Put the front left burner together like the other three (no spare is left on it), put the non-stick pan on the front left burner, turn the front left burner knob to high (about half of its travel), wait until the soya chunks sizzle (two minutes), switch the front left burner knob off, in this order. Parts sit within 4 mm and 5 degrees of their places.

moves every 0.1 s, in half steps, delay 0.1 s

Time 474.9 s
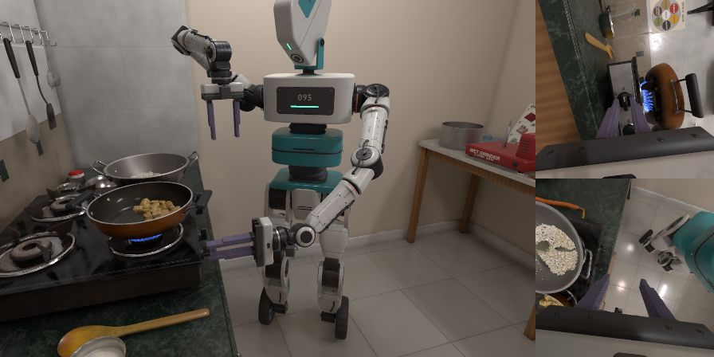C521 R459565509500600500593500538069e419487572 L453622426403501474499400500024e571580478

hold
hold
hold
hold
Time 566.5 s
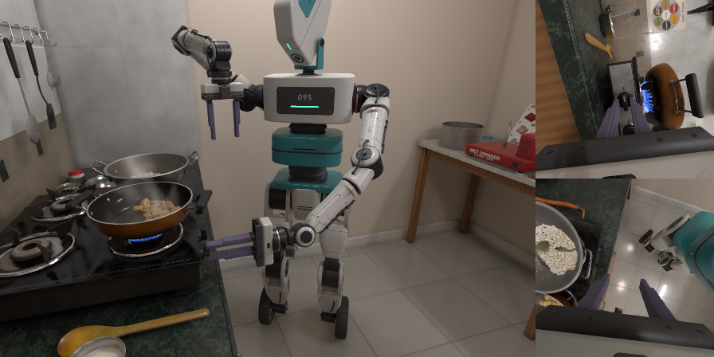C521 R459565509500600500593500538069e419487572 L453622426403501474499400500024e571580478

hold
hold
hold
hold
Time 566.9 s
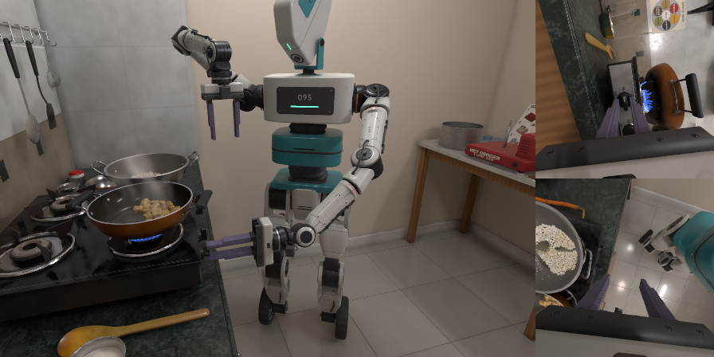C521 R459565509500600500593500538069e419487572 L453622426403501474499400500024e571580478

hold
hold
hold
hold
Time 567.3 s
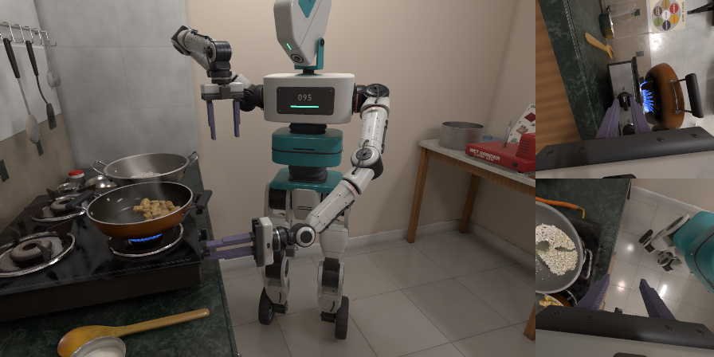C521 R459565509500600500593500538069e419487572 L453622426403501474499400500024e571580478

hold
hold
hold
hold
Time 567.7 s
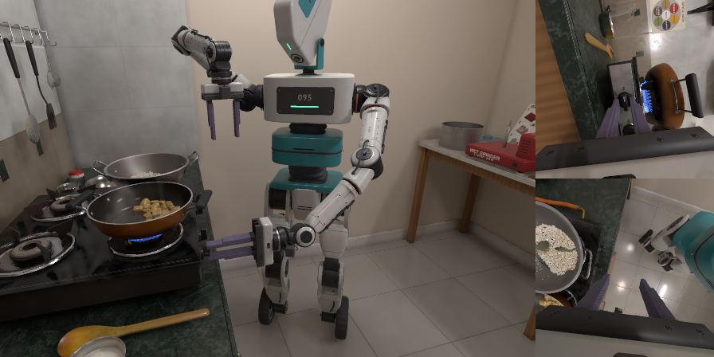C521 R459565509500600500593500538069e419487572 L453622426403501474499400500024e571580478

hold
hold
hold
hold
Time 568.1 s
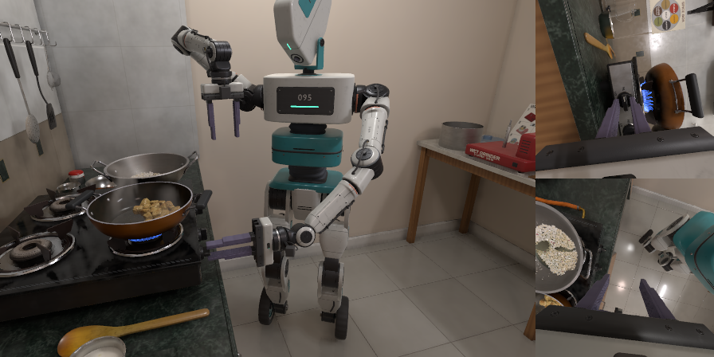C521 R459565509500600500593500538069e419487572 L453622426403501474499400500024e571580478

hold
hold
hold
hold
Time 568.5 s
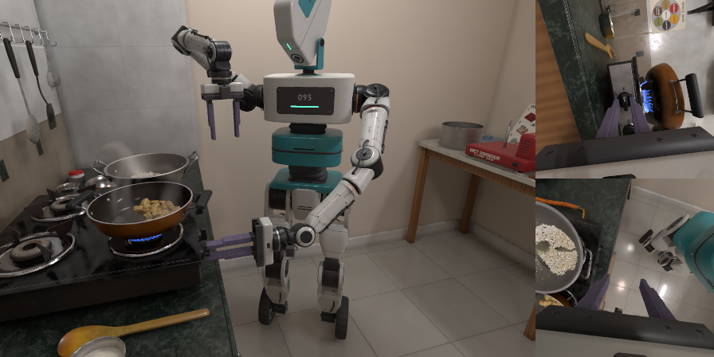C521 R459565509500600500593500538069e419487572 L453622426403501474499400500024e571580478

hold
hold
hold
hold
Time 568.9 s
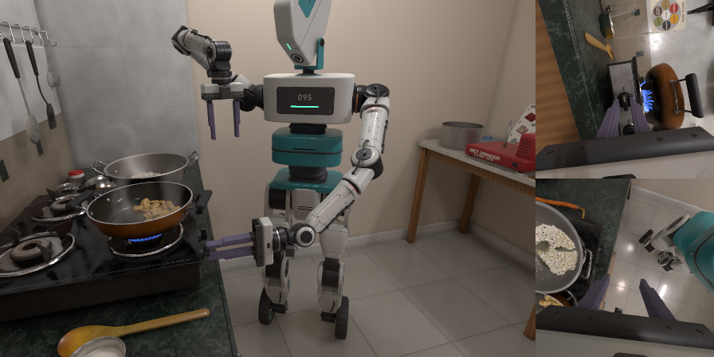C521 R459565509500600500593500538069e419487572 L453622426403501474499400500024e571580478

hold
hold
hold
hold
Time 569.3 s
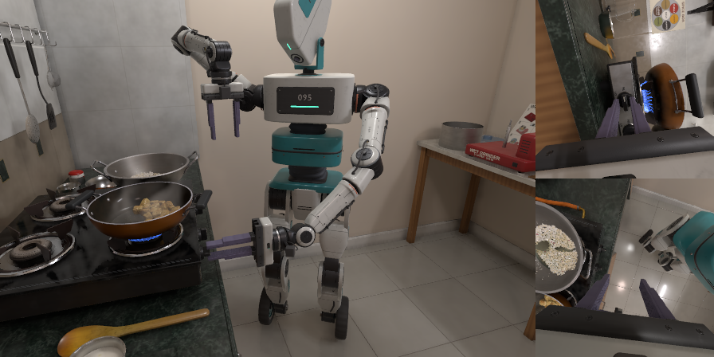C521 R459565509500600500593500538069e419487572 L453622426403501474499400500024e571580478

hold
hold
hold
hold
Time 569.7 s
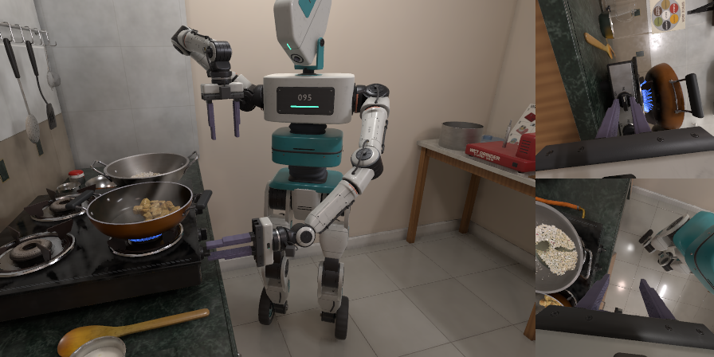C521 R459565509500600500593500538069e419487572 L453622426403501474499400500024e571580478

hold
L500500500500500500476
hold
hold
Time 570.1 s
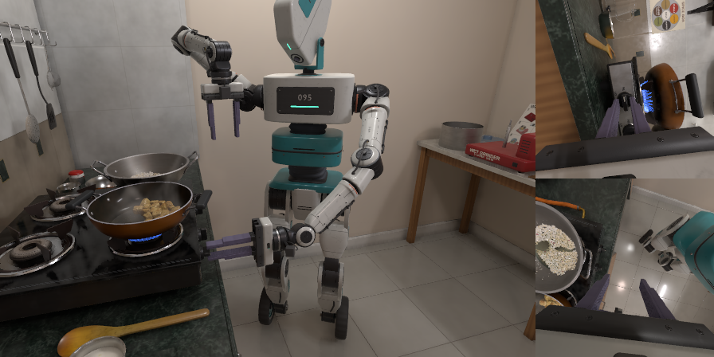C521 R459565509500600500593500538069e419487572 L453622426403501474499400500024e571580478

hold
hold
hold
L500502500496500499500
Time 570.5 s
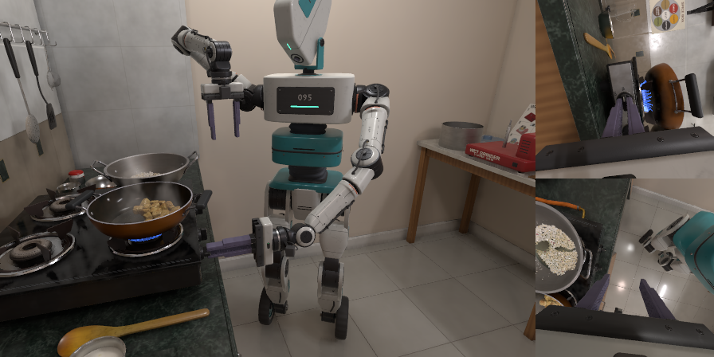C521 R459565509500600500593500538069e419487572 L453622426403501474499400500011e571580478

L500502500490500497500
L500502500481500495500
L500502500470500490500
L500502498466500489500
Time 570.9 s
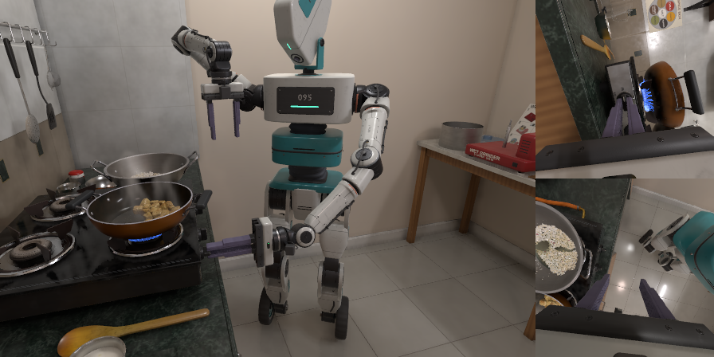C521 R459565509500600500593500538069e419487572 L453622426403501474498400507011e571580479

L500502498466500489500
L500502498466500489500
L500502498466498489500
L500502498466498489500
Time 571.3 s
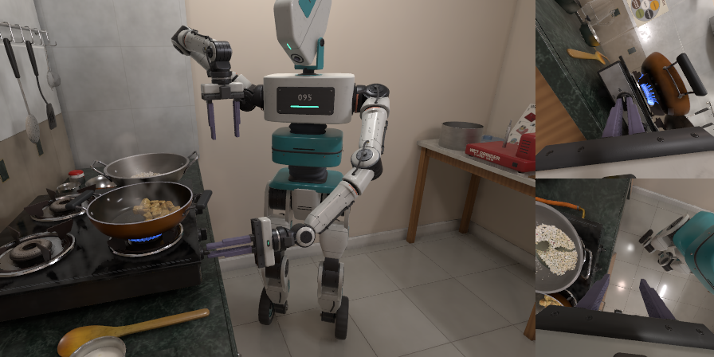C521 R459565510500600500593500538069e419487572 L453622426403501474491406532011e571581479

L500502498464498489500
L500500498466498489500
L501500496466498491500
L501500496466500491500e503510506
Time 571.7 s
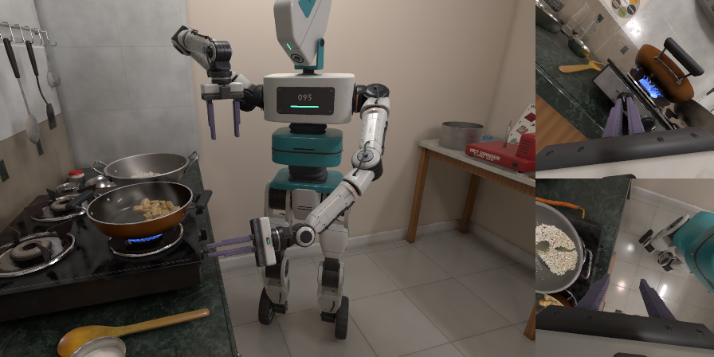C521 R459565509500600500593500538069e419487572 L453622426404501473484418555011e572581479

L501500496466498489500
L501500496466498489500
L501500496464498491500
L501500496464498491500
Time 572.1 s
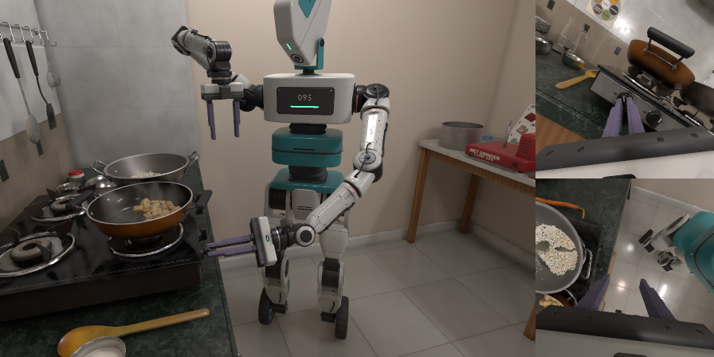C521 R459565509500600500593500538069e419487572 L453622426404501473479436574011e572583480

L501500496466498491500
L501498496466498491500
L501498496466498491500
L501498496466498491500
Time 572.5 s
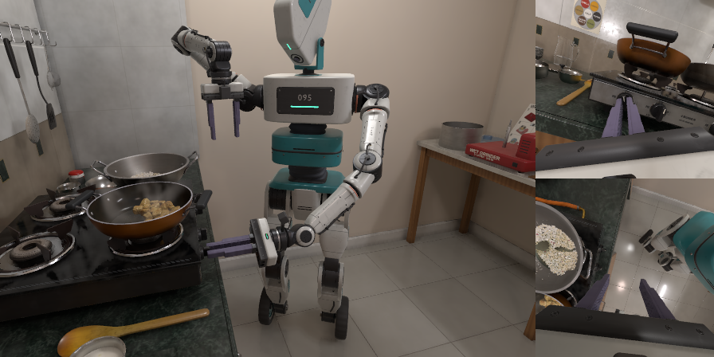C521 R459565509500600500593500538069e419487572 L453622426404500473476459588011e572584481

L501498496464498489500
L501498496464498489500
L501498496466498491500
L501498494471498492500
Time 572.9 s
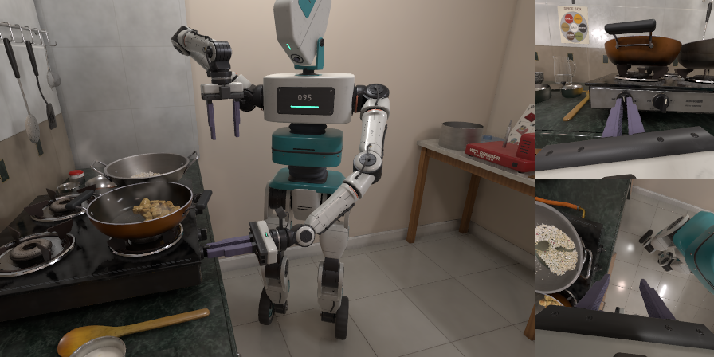C521 R459565509500600500593500538069e419487572 L453622426404500473474484595011e572584481

L501496494477498493500
L501496494485498496500
hold
L501496496494498499519
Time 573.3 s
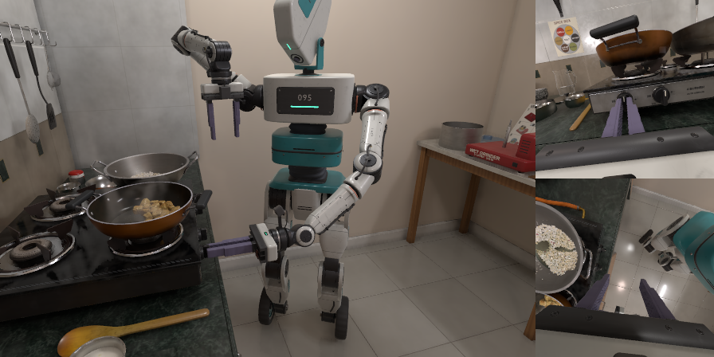C521 R459565509500600500593500538069e419487572 L453622426404500473473501596011e572585481

hold
hold
hold
hold
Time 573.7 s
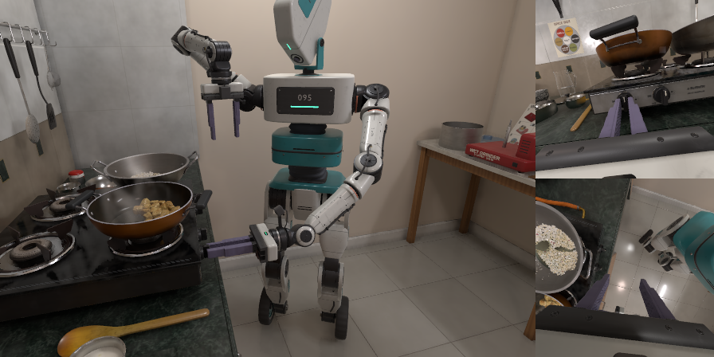C521 R459565509500600500593500538069e419487572 L453621426404500473473502596016e573585481

L498502500
hold
hold
hold
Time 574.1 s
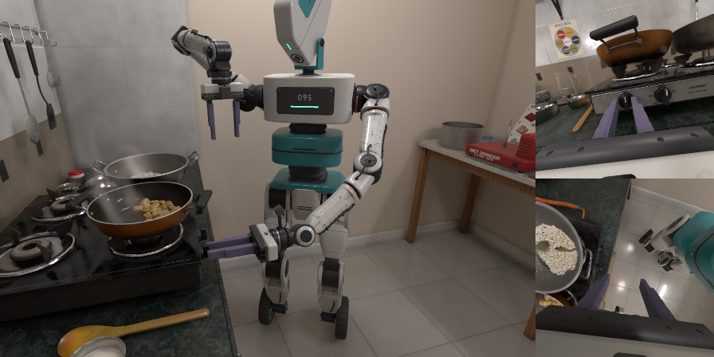C521 R459565509500600500593500538069e419487572 L453621426404500472472504596030e572585481

L519500505
L542500512500500500524
L565500517
L576498521500500500540
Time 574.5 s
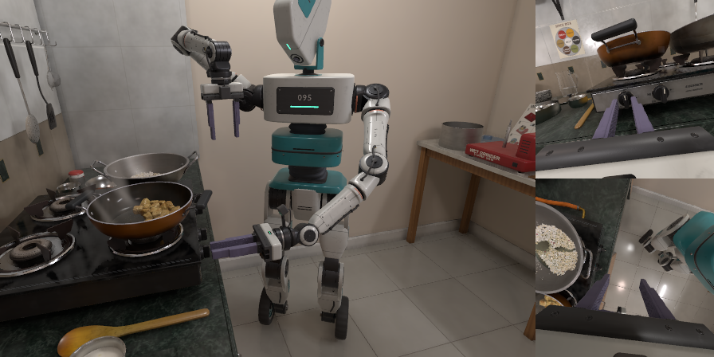C521 R459565509500600500593500538069e419487572 L458621427404500472472504596030e579586481

L580498523500500500538
L574498524500502500528
L559500518
L540500512
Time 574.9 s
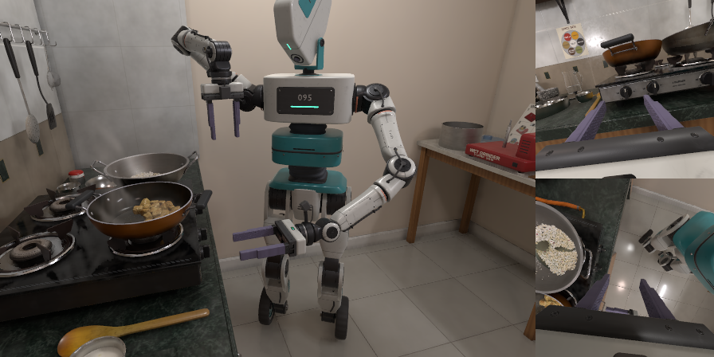C521 R459565509500600500593500538069e419487572 L474621432404501472472504596090e600588481

L519500507
L507500503
hold
hold
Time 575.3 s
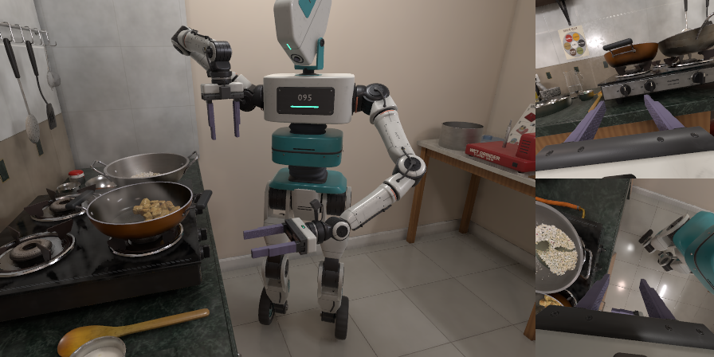C521 R459565509500600500593500538069e419487572 L480621433404500473473504596090e605588482

hold
hold
hold
hold
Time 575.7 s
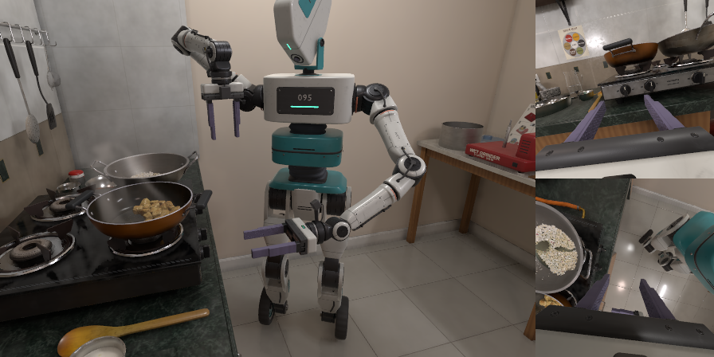C521 R459565509500600500593500538069e419487572 L480621433404500473473504596090e605588482

hold
hold
hold
hold
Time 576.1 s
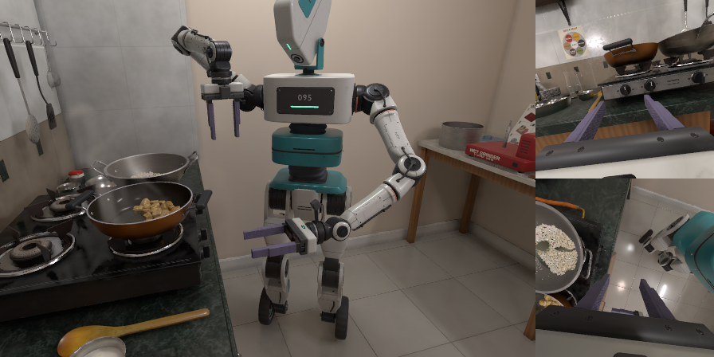C521 R459565509500600500593500538069e419487572 L480621433404500473473504596090e605588481

hold
hold
hold
hold
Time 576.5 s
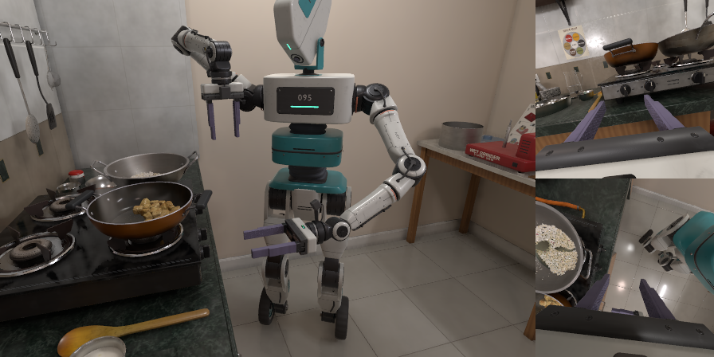C521 R459565509500600500593500538069e419487572 L480621433404500473473504596090e605588481

hold
hold
hold
hold
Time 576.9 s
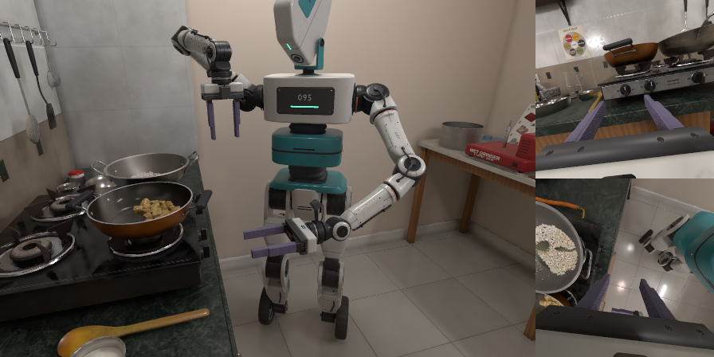C521 R459565509500600500593500538069e419487572 L480621433404500473473504596090e605588481

done
